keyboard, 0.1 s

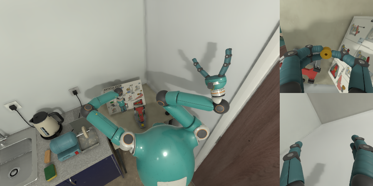R 298 363 561, -22 -77 60, 68 -56 -47, 126, tips 0 -75 146, 12 74 147, -12 74 147. L -217 1043 807, -1 100 1, -53 -1 85, 18, tips 0 19 129, 12 -16 131, -12 -17 131. Base. Camera 2045, -4 72 70, 100 5 0

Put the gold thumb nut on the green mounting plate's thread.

L> d25 f2 s4 q4 x14
